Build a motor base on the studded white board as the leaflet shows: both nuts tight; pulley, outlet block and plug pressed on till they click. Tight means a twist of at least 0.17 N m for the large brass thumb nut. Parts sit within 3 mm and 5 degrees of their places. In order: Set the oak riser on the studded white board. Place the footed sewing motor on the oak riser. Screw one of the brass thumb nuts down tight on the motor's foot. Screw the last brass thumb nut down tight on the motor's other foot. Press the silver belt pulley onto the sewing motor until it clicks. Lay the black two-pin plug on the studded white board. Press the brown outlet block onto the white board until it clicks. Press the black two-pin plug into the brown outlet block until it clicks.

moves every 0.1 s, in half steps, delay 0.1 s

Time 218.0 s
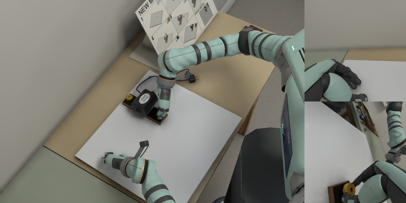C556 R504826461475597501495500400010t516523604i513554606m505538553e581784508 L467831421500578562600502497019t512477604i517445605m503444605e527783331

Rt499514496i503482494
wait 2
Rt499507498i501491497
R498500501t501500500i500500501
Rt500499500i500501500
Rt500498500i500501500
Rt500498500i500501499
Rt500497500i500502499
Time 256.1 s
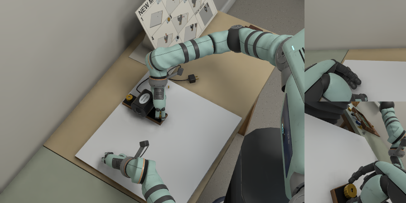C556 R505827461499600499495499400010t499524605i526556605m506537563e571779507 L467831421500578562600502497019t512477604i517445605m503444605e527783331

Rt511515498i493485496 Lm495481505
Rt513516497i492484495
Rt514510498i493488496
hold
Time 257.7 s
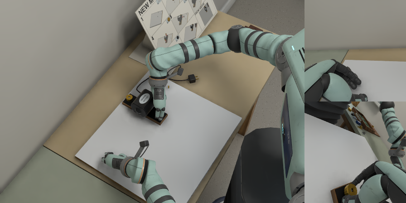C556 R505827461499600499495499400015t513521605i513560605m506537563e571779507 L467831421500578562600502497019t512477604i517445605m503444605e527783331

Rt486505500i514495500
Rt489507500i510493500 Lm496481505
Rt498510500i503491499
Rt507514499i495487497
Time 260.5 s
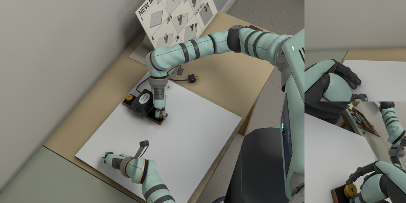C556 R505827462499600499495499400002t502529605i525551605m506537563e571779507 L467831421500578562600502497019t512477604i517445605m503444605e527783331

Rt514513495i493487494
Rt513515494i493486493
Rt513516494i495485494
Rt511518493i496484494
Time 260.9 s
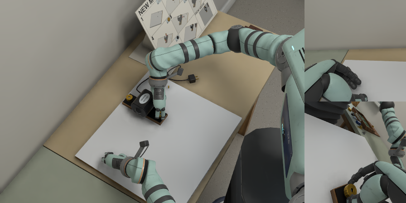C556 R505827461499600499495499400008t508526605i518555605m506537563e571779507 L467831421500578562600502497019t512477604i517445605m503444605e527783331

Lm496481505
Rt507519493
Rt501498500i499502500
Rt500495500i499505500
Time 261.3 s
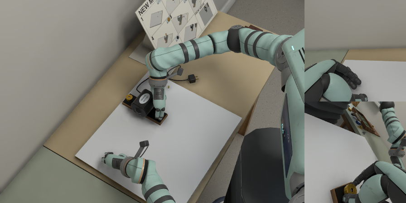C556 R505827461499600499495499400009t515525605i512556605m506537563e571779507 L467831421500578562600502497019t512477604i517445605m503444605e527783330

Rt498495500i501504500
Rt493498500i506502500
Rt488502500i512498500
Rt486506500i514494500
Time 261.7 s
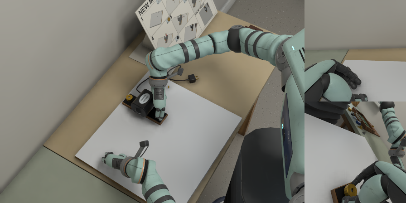C556 R505827461499600499495499400016t510520605i516560605m506537563e571779507 L467831421500578562600502497019t512477604i517445605m503444605e527783331

Rt490508499i509493499
Rt499511499i501490499
R498500499t509515498i494486496
Rt513516497i492484495
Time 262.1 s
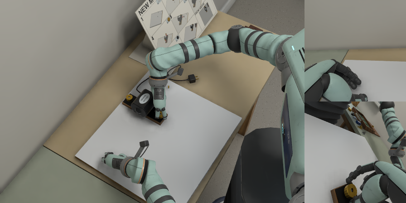C556 R505827461499600499495499400002t500529604i526551605m506537563e571779507 L467831421500578562600502497019t512477604i517445605m503444605e527783331

Rt514510499i493488496
Rt514510498
Rt514511497i493488495
Rt514513496
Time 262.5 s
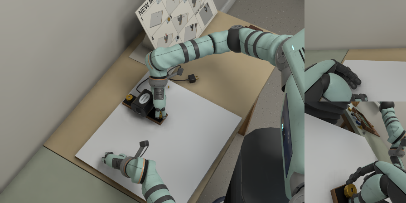C556 R505827461499600499495499400003t502529605i524551605m506537563e571779507 L467831421500578562600502497019t512477604i517445605m503444605e527783331

Rt513514495i494486494
Rt513516494 Lm495481505
Rt512517493i495485493
Rt510518493
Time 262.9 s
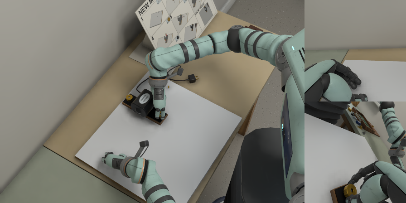C556 R505827461499600499495499400008t509525605i518554606m506537563e571779507 L467831421500578562600502497019t512477604i517445605m503444605e527783331

Rt509519493i498483494
Rt502499500i498501500
Rt501496500i499504500
Rt499496500i499505500
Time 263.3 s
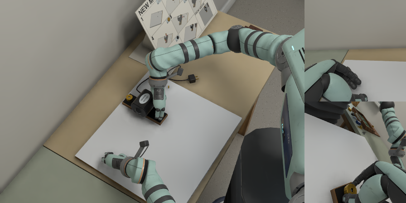C556 R505827461499600499495499400010t514524605i512556605m506537563e571779507 L467831421500578562600502497019t512477604i517445605m503444605e527783331

Rt496497500i504503500
Rt490500500i510500500
Rt486505500i514495500
Rt487507500i512493500
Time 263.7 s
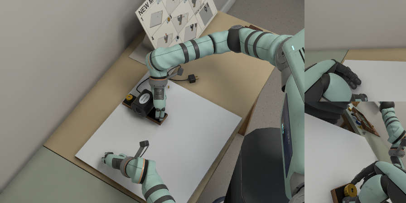C556 R505827461499600499495499400015t507521605i519560605m506537563e571779507 L467831421500578562600502497019t512477604i517445605m503444605e527783331

Rt495509499i504491499
Rt506513498i496488497
Rt512516497i491484495
Rt515511499i493488496
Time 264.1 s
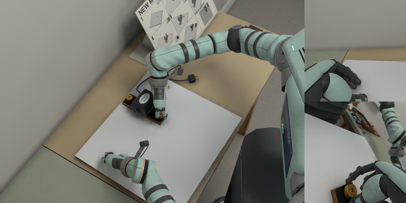C556 R505827461499600499495499400001t500530604i525550605m506537563e571779507 L467831421500578562600502497019t512477604i517445605m503444605e527783331

hold
Rt514511497i494488495
Rt513513496
Rt513514495i494486494
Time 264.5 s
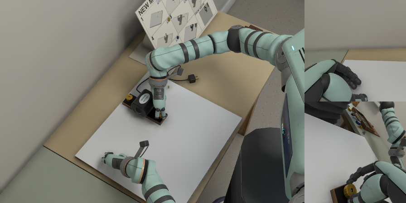C556 R505827461499600499495499400004t504528605i523552605m506537563e571779507 L467831421500578562600502497019t512477604i517445605m503444605e527783331

Rt512516494i494486494
Rt512517494i495485494 Lm496481505
Rt511518493
Ri499483494
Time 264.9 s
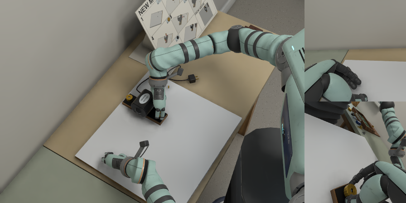C556 R505827461499600499495499400009t510525605i516555606m506537563e571779507 L467831421500578562600502497019t512477604i517445605m503444605e527783331

Rt503500499i497501499
Rt502497500i497503500
Rt501496500i498505500
Rt498497500i501503500
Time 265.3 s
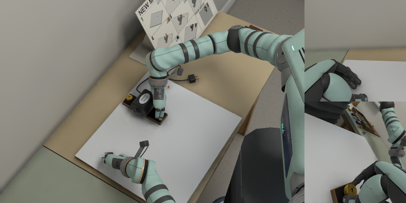C556 R505827461499600499495499400012t513523605i513557605m506537563e571779507 L467831421500578562600502497019t512477604i517445605m503444605e527783330

Rt492499500i507501500
Rt487503500i513497500
Rt486507500i513494500
Rt492508499i508492499
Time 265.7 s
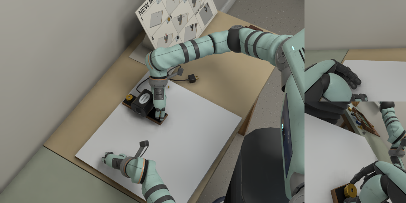C556 R505827461499600499495499400013t504522605i522559606m506537563e571779507 L467831421500578562600502497019t512477604i517445605m503444605e527783331

Rt502511499i499489498
Rt510515498i493485496
Rt513516497i492484495
Rt515510499i494488496
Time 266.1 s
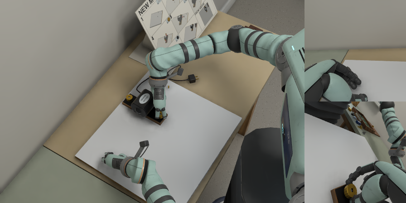C556 R505827461499600499495499400001t500530604i525550605m506537563e571779507 L467831421500578562600502497019t512477604i517445605m503444605e527783331

Rt514510498i493489495
Rt515511497
Rt514513496i493487494 Lm495481505
Rt513515495
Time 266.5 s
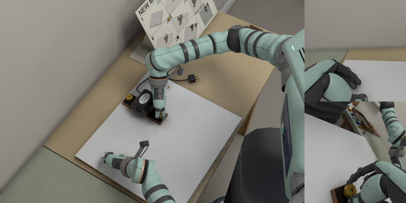C556 R505827461499600499495499400005t504527605i522552605m506537563e571779507 L467831421500578562600502497019t512477604i517445605m504444605e527783331

Rt512517494i495485494
Rt511518493i496484494
hold
Rt508519493i499483494
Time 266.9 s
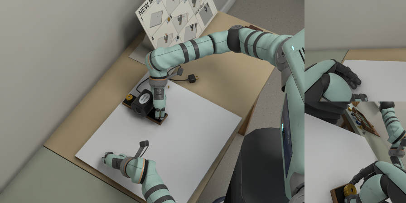C556 R505827461499600499495499400009t511525605i515555606m506537563e571779507 L467831421500578562600502497019t512477604i517445605m503444605e527783331

Rt502499499i497502499
Rt501496500i498505500
Rt500496500i500505500
Rt495498500i505502500
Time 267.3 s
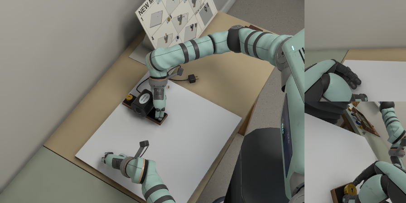C556 R505827461499600499495499400013t514522605i512559605m506537563e571779507 L467831421500578562600502497019t512477604i517445605m503444605e527783331

Rt489501500i511499500
Rt485505500i513495500
Rt489507500i510493500
Rt498510499i503491499
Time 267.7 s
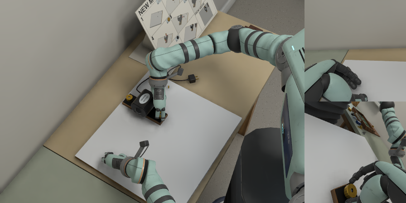C556 R505827461499600499495499400012t501523605i525557605m506537563e571779507 L467831421500578562600502497019t512477604i517445605m503444605e527783331

Rt508514498i496487497
Rt513516497i492484495
R498500499t515510499i493488496
Rt514510498
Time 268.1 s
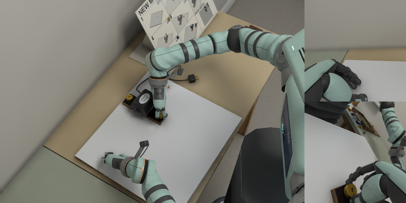C556 R505827461499600499495499400001t501530604i525550605m506537563e571779507 L467831421500578562600502497019t512477604i517445605m503444605e527783330

Rt514511497i494488495
Rt513513496i494487494 Lm496481505
Rt513515495i494486494
Rt513516494i494486494
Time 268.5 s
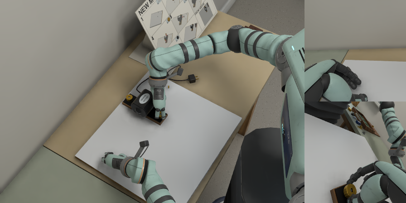C556 R505827461499600499495499400006t505527605i522553605m506537563e571779507 L467831421500578562600502497019t512477604i517445605m503444605e527783331

Ri495485494
Rt511518493i496484494
hold
Rt503500500i497501500
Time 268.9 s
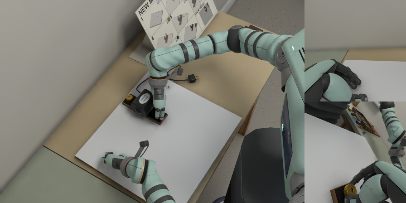C556 R505827461499600499495499400009t512525605i515555605m506537563e571779507 L467831421500578562600502497019t512477604i517445605m504444605e527783331

Rt501497500i498504500
Rt500496500i498505500
Rt497497499i502503499
Rt491500499i508500499
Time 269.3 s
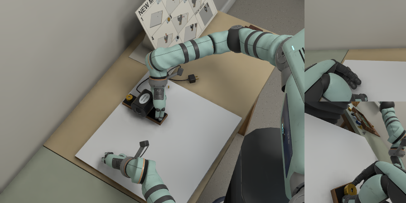C556 R505827461499600499495499400014t514522605i512559606m506537563e571779507 L467831421500578562600502497019t512477604i517445605m503444605e527783331

Rt486504500i513496500
Rt487507500i513494500
Rt494508500i506492500
Rt504512499i498489498
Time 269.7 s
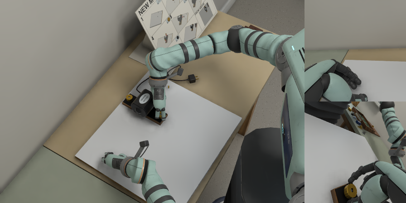C556 R505827461499600499495499400011t500524605i525557605m506537563e571779507 L467831421500578562600502497019t512477604i517445605m503444605e527783331

Rt511516498i492484496 Lm495481505
Rt513516497i492485495
Rt515510499i494488496
Rt515510498i494488495
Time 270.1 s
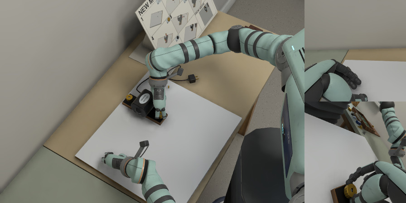C556 R505827461499600499495499400001t501530605i524551605m506537563e571779507 L467831421500578562600502497019t512477604i517445605m503444605e527783331

Rt514511496
Rt513513495i493487494
Rt513515494
Ri494485494
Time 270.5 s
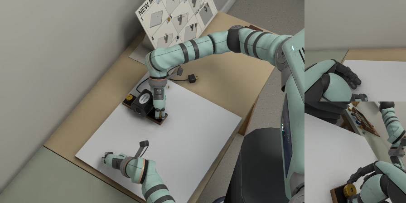C556 R505827461499600499495499400006t506526605i521553606m506537563e571779507 L467831421500578562600502497019t512477604i517445605m503444605e527783331

Rt511518494
Rt510518493
Rt508519493i500483494
Rt502498499i498503499
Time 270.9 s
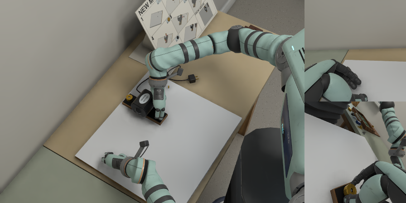C556 R505827461499600499495499400009t513525605i514555606m506537563e571779507 L467831421500578562600502497019t512477604i517445605m503444605e527783331

Rt501495500i498505500
Rt499496500i500504500
Rt494498500i506502500
Rt488502500i512498500
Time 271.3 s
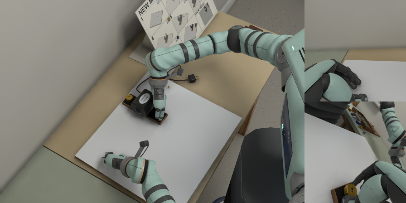C556 R505827461499600499495499400015t514521605i512559605m506537563e571779507 L467831421500578562600502497019t512477604i517445605m503444605e527783331

Rt485506500i513494500
Rt490508500i509493500
Rt500511499i501490499
Rt509515498i494486496
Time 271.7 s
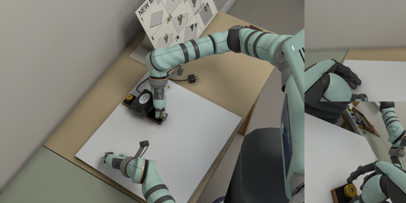C556 R505827461499600499495499400009t498525605i527555606m506537563e571779507 L467831421500578562600502497019t512477604i517445605m503444605e527783331

Rt513516497i492484494 Lm496481505
Rt515510499i493488496
Rt514509498i493488495
Rt514511497
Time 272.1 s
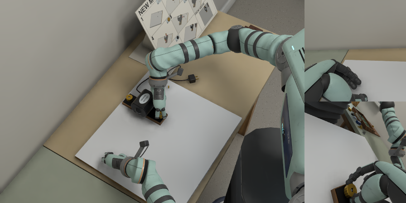C556 R505827461499600499495499400002t502529605i524551605m506537563e571779507 L467831421500578562600502497019t512477604i517445605m503444605e527783331

Rt514513496i494487494
Rt513515495i494486494
Rt513516494
Ri495484494
